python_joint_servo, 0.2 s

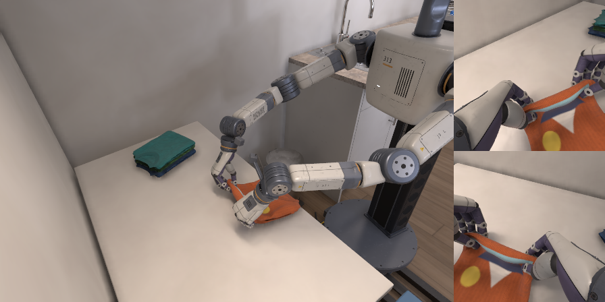R joints 67 13 -64 43 66 -58 34, 736 -71 842, -23 37 -90, 97 0 -25, 4, tips 15 35 125, 22 53 126, 3 53 126, -12 47 121, -28 49 109. L joints 61 5 -39 40 46 -65 27, 736 59 841, -24 -37 -90, -97 1 26, 3, tips 15 -35 125, 22 -54 126, 4 -53 126, -13 -46 121, -27 -49 109. Torso joints 685. Base. Camera 995 637 1567, -27 -76 -59, -92 39 -8
right.servo_j([1.176, 0.221, -1.118, 0.754, 1.156, -1.008, 0.598])
right.gripper.move(0.004)
right.move_thumb(0.015, 0.035, 0.125)
right.move_index(0.022, 0.053, 0.126)
right.move_middle(0.003, 0.053, 0.126)
right.move_ring(-0.012, 0.047, 0.121)
right.move_little(-0.028, 0.049, 0.109)
left.servo_j([1.070, 0.094, -0.689, 0.705, 0.807, -1.137, 0.477])
left.gripper.move(0.003)
left.move_thumb(0.015, -0.035, 0.125)
left.move_index(0.022, -0.054, 0.126)
left.move_middle(0.004, -0.053, 0.126)
left.move_ring(-0.013, -0.046, 0.121)
left.move_little(-0.027, -0.049, 0.109)
torso.move(0.685)
base.move(0.000, 0.000, 0.000)

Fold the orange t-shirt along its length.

right.servo_j([1.181, 0.200, -1.109, 0.702, 1.170, -1.005, 0.564])
right.gripper.move(0.000)
right.move_thumb(0.017, 0.057, 0.117)
right.move_index(0.020, 0.041, 0.121)
right.move_middle(0.004, 0.046, 0.122)
right.move_ring(-0.012, 0.045, 0.121)
left.servo_j([1.081, 0.082, -0.688, 0.667, 0.808, -1.123, 0.462])
left.gripper.move(0.000)
left.move_thumb(0.017, -0.058, 0.117)
left.move_index(0.020, -0.042, 0.121)
left.move_middle(0.005, -0.047, 0.123)
left.move_ring(-0.012, -0.046, 0.121)
left.move_little(-0.027, -0.050, 0.109)
base.move(0.000, 0.000, 0.001)
